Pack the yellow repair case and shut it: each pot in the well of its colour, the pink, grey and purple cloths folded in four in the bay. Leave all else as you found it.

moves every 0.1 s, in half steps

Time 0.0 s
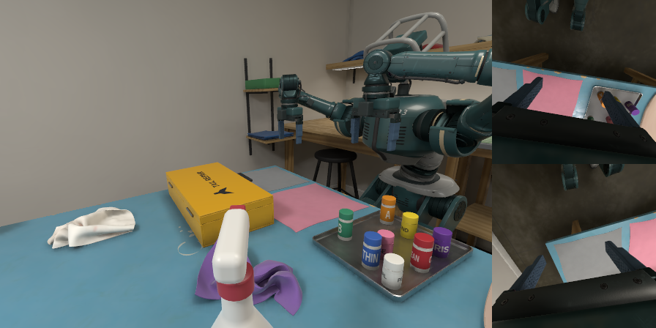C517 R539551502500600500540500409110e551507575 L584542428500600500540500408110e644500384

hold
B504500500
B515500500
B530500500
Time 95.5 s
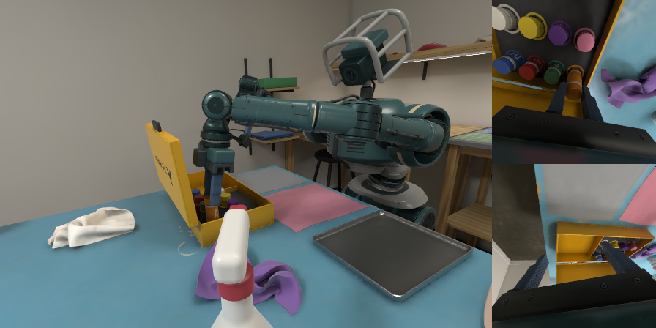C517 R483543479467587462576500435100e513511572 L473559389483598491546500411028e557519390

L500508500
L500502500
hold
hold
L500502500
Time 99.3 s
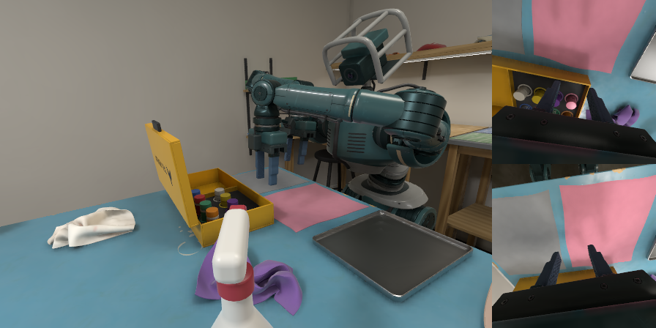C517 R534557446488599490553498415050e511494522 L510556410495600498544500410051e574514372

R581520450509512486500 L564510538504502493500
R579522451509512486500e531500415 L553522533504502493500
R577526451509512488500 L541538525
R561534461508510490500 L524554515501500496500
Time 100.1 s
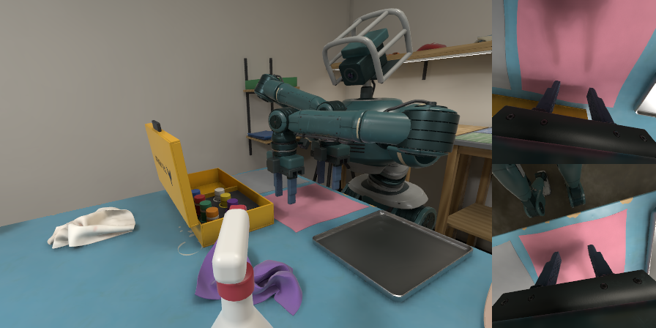C517 R555574433500600501543501410050e519499495 L521575417500600500543500410051e577521367

R500538500 L500534500
R500528500 L500524500
R500516500 L500514500
R500508500 L500506500
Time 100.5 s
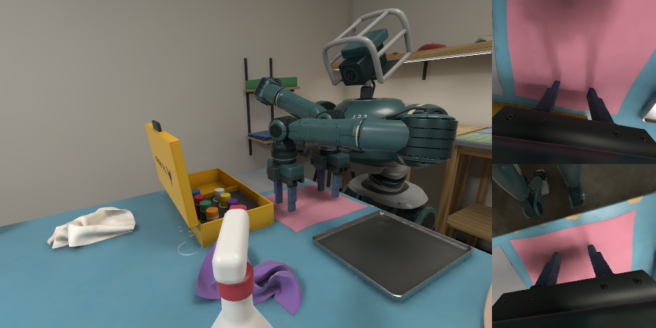C517 R555579433500600500543500410050e518502493 L521579417500600500543500410051e577524366

hold
hold
hold
R500504500 L500504500
R500508500 L500510500
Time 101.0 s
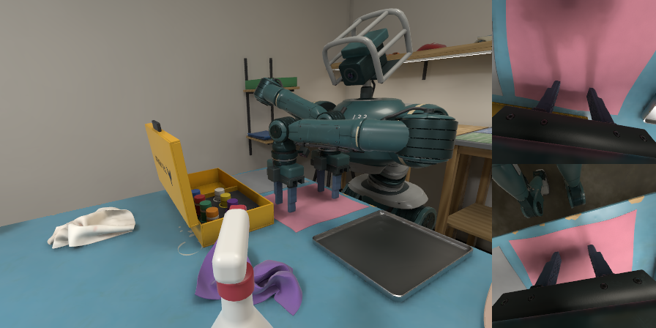C517 R556580433500600500543500410050e518502493 L521580417500600500543500410051e577524366

R500510500 L500512500
R500508500 L500508498
R500506500 L500506500
R500506500 L500506500
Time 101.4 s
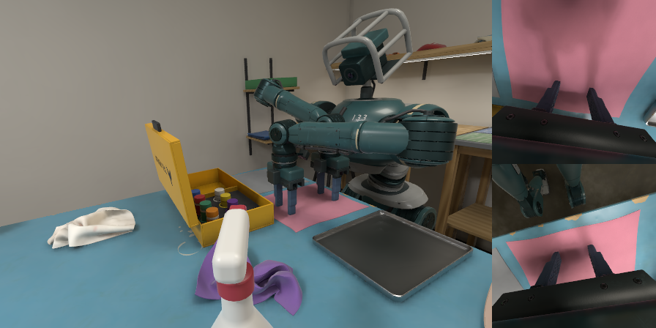C517 R556581433500600500543500410050e518503493 L521581417500600500543500410051e577525366

R500506500 L500506500
L500508500
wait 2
R500504500500500500493 L500506500500500500493
R500502500500500500490 L500504500500500500490
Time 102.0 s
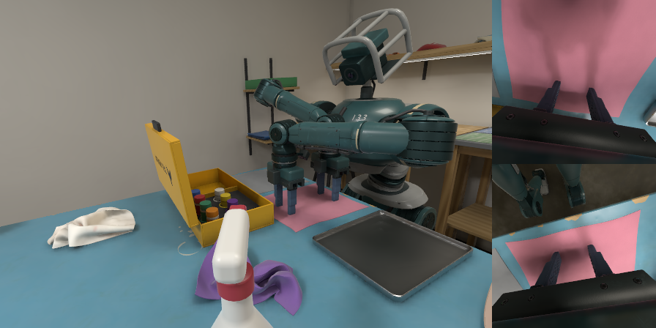C517 R556582433500600500543500410047e518503493 L521581417500600500543500410045e577525366

R500502500500500500490 L500504500500500498493
hold
L500504500500500500500
R500502500500500500494 L500504500500500500494
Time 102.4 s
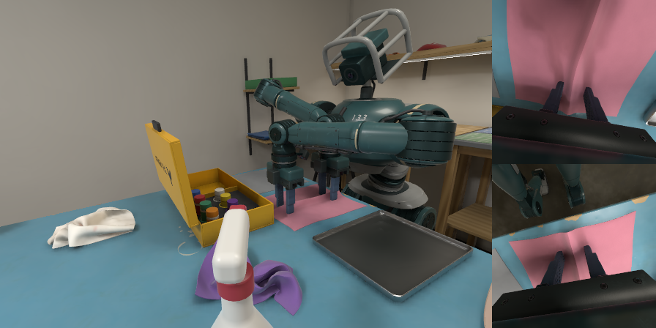C517 R556581433500600500543500410037e518503493 L521581417500600500543500410038e577525366

hold
hold
hold
R500502500502498500494 L500504500500500500494
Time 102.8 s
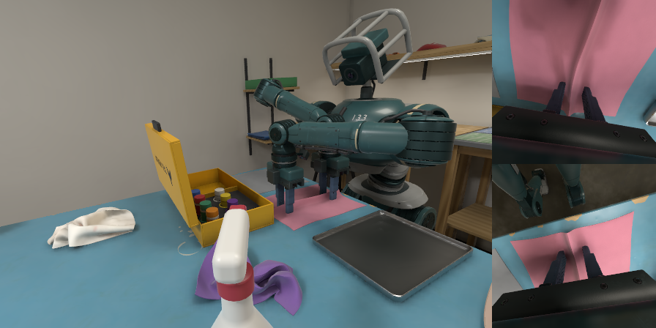C517 R556581433500600500543500410027e518503493 L521581417500600500543500410028e577525366

hold
R500502500500500500500
hold
hold
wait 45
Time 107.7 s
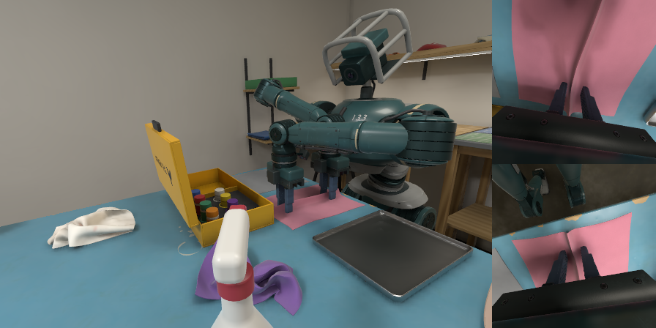C517 R556581433500600500543500410026e518503493 L521581417500600500543500410026e577525366

R500502500500500500494 L501504498500500500493
hold
hold
hold
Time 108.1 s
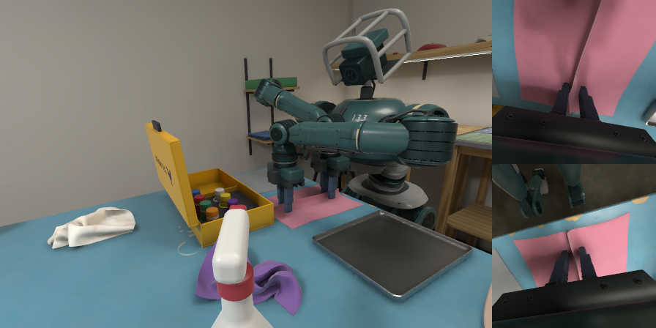C517 R556581433500600500543500410020e518503493 L521581417500600500543500410019e577525366

R500502500500500500494 L500504500500500498494
hold
hold
hold
R500502500501500498493 L500504500500500500493
